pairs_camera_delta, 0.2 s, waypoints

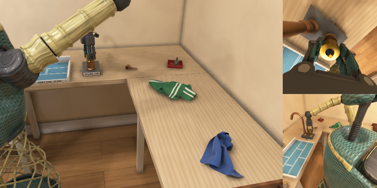R -344 -254 1609, -3 86 51, 56 44 -70, 50. Base. Camera 1604, 3 -86 -52

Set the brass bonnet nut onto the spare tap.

position x=-1 y=+2 z=+1 rotation rx=-0.2 ry=+5.7 rz=+3.5 grip=-10 | base forward=+0 left=+0 turn_left=+0.0
